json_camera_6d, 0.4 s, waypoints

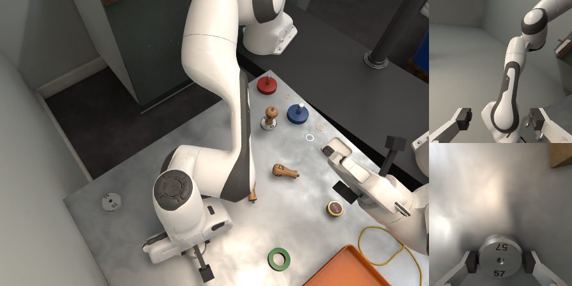R -49 248 752, 8 61 79, -91 37 -19, 57. L 239 28 598, -76 -63 -15, -1 -22 98, 76. Camera 796, 0 -48 -88
{"right": {"position": [-0.049, 0.248, 0.752], "rotation": [0.408, 0.705, -0.580, -0.910, 0.368, -0.191], "gripper": 0.057}, "left": {"position": [0.239, 0.028, 0.598], "rotation": [0.648, -0.746, -0.155, -0.014, -0.215, 0.976], "gripper": 0.076}}

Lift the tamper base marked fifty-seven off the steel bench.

{"right": {"position": [-0.040, 0.229, 0.731], "rotation": [0.399, 0.683, -0.612, -0.909, 0.382, -0.166], "gripper": 0.047}, "left": {"position": [0.239, 0.028, 0.598], "rotation": [0.648, -0.746, -0.155, -0.014, -0.215, 0.976], "gripper": 0.076}}
